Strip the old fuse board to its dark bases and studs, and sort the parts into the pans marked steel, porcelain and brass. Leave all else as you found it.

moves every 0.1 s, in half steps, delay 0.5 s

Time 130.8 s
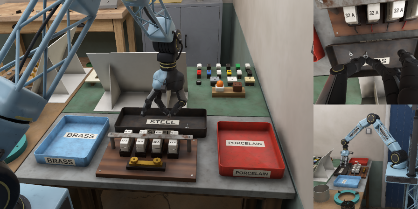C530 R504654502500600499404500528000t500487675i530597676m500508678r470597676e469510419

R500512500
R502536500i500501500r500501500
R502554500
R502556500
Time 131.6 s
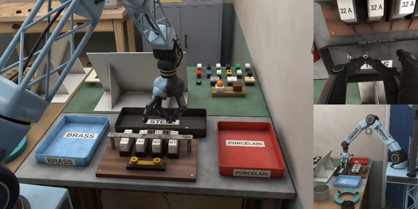C530 R504662501500600499404500528000t500487675i530595676m500509678r470595676e471515423

R500500500
hold
hold
R500498500t500504498m500493497
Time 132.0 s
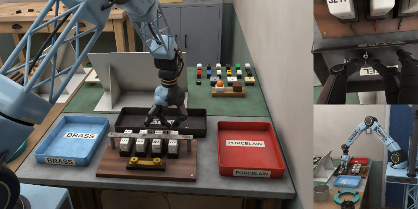C530 R504668501500600500404500528000t500487675i530595676m500509678r470595676e473517425

Rt500501499m500498499
Rt500499500m500501500
R500498500
Rt500499500m500501500
R500494498t500499500
R498470498500502500500t500497500m500503500
R496440494500510500500t500493500i500510495m500508500r500510495
R486412476500536500500t500490500i500517491m500511500r500517491
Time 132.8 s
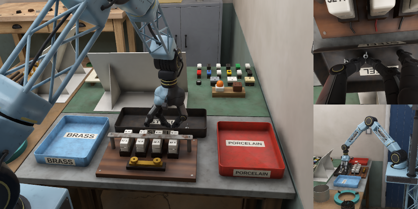C530 R504668501500600500404500528001t500486675i530595676m500510678r470595676e473517425

R473404457500566502500t500488500i500520488m500512500r500520488
R465424443500588502500t500487500i500516489m500512500r500516489
R461454437498600502500i500514490m500509500r500514490
R459482435498604502500t500495500i500510492r500510492
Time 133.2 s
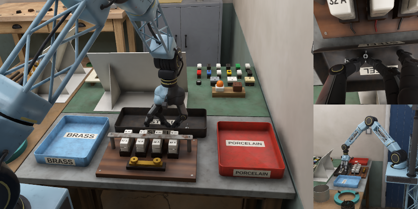C530 R504666501500600500404500529003t500485675i530595676m500511678r470595676e472516424

R459492433498604500500i500507494r500507494
R457498429498602500500
R455502427498594502500
R457514431498564502500
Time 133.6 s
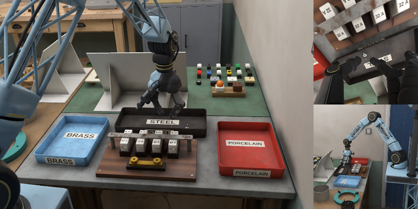C530 R499648492500600501429499570030t500472676i530615664m500526678r470615664e457500415

R463528437498528500500
R477534460
R490530482
R498518498
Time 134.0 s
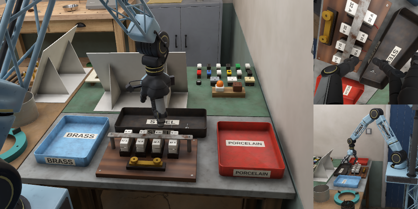C530 R491647478501600501495500600037t500468676i530624657m500529678r470624657e445492411

hold
hold
hold
hold
